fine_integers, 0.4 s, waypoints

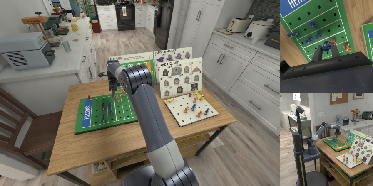R 656 169 147, 2 15 -99, 99 -13 0, 29. Base. Head -14 44. Camera 22 133 726, 70 -18 -69, -25 -97 0
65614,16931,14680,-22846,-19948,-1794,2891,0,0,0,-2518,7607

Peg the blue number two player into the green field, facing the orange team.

68031,20819,10071,-21380,-21218,-1991,3,-3,0,0,-2521,7608
